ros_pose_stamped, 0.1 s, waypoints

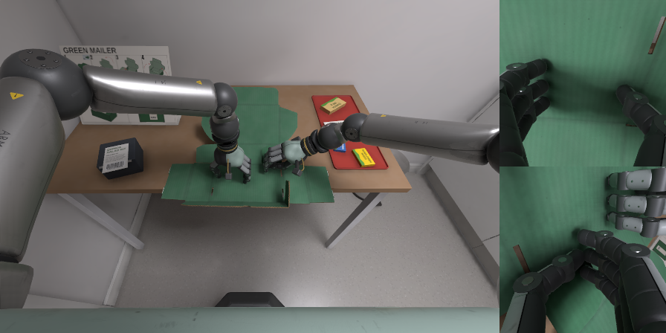R 585 -69 828, 8 74 -67, 1 67 74, 0, tips 0 -7 144, 23 4 146, 0 7 148, -23 2 146. L 546 60 820, 3 -2 -100, 3 100 -2, 74, tips 0 47 145, 23 -46 147, 0 -45 147, -23 -45 147. Base. Head 0 52. Camera 126 -1 1407, 61 0 -79, 0 -100 0
right_pose: {position: {x: 0.5849, y: -0.0689, z: 0.8282}, orientation: {x: 0.022, y: 0.914, z: 0.403, w: 0.035}}
right_gripper: {position: 0.0000}
right_thumb: {thumb_x: 0.0000, thumb_y: -0.0071, thumb_z: 0.1438}
right_index: {index_x: 0.0230, index_y: 0.0038, index_z: 0.1458}
right_middle: {middle_x: 0.0000, middle_y: 0.0074, middle_z: 0.1477}
right_ring: {ring_x: -0.0230, ring_y: 0.0022, ring_z: 0.1457}
left_pose: {position: {x: 0.5464, y: 0.0598, z: 0.8203}, orientation: {x: 0.014, y: 1.000, z: -0.008, w: 0.014}}
left_gripper: {position: 0.0744}
left_thumb: {thumb_x: 0.0000, thumb_y: 0.0468, thumb_z: 0.1448}
left_index: {index_x: 0.0230, index_y: -0.0456, index_z: 0.1466}
left_middle: {middle_x: 0.0000, middle_y: -0.0452, middle_z: 0.1466}
left_ring: {ring_x: -0.0230, ring_y: -0.0449, ring_z: 0.1466}
base: {forward: 0.0000, left: 0.0000, turn_left: 0.000}
head: {pan: -0.003, tilt: 0.909}

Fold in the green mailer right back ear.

right_pose: {position: {x: 0.5648, y: -0.0889, z: 0.8482}, orientation: {x: 0.024, y: 0.914, z: 0.403, w: 0.036}}
right_gripper: {position: 0.0002}
right_thumb: {thumb_x: 0.0000, thumb_y: -0.0049, thumb_z: 0.1437}
right_index: {index_x: 0.0230, index_y: 0.0037, index_z: 0.1457}
right_middle: {middle_x: 0.0000, middle_y: 0.0043, middle_z: 0.1465}
right_ring: {ring_x: -0.0230, ring_y: 0.0021, ring_z: 0.1459}
left_pose: {position: {x: 0.5445, y: 0.0598, z: 0.8063}, orientation: {x: 0.014, y: 1.000, z: 0.002, w: 0.022}}
left_gripper: {position: 0.0761}
left_thumb: {thumb_x: 0.0000, thumb_y: 0.0487, thumb_z: 0.1457}
left_index: {index_x: 0.0230, index_y: -0.0613, index_z: 0.1475}
left_middle: {middle_x: 0.0000, middle_y: -0.0450, middle_z: 0.1467}
left_ring: {ring_x: -0.0230, ring_y: -0.0456, ring_z: 0.1462}
base: {forward: -0.0003, left: 0.0006, turn_left: 0.000}
head: {pan: -0.011, tilt: 0.913}
